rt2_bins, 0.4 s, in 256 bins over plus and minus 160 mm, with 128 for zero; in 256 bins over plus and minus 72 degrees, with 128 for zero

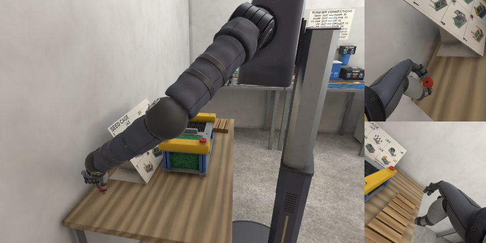R 359 -470 308, 28 8 -96, 91 29 29, 75, tips 14 2 125, 24 91 126, 7 92 125, -9 40 66, -21 39 59. L 530 420 93, 9 -4 -99, -87 48 -10, 24, tips 15 -26 124, 24 -66 125, 6 -63 125, -10 -41 57, -21 -40 52. Base. Camera -69 875 647, 43 -81 -40, -89 -46 -3

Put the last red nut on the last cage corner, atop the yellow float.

0 128 128 128 128 128 128 56 128 128 128 128 128 128 128 128 128 128 128 128 128 128 128 126 123 203 128 128 127 232 128 128 128 128 128 128 128 128 128 128 128 128 128 127 127 128 128 128
